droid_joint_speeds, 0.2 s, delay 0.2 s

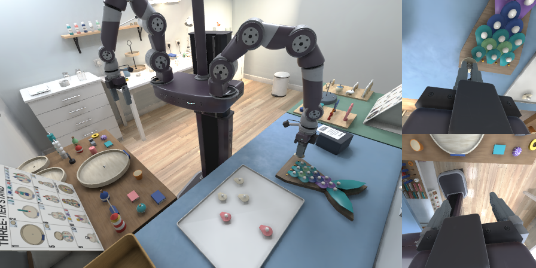R joints 27 -7 27 133 0 27 -27, 258 -288 1100, 0 0 -100, 0 -100 0, 94. L joints 105 40 47 79 2 14 -30, -35 540 869, 1 0 -100, 98 -22 1, 12. Torso joints 829. Base. Camera 753 564 1489, -65 -49 -58, -55 83 -8

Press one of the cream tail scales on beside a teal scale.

[0.00, 0.00, 0.00, 0.00, 0.00, 0.00, 0.00, 0.00, -0.03, 0.14, 0.03, -0.08, -0.11, -0.12, 0.18, 1.00, 0.000, 0.000, 0.000, 0.00]
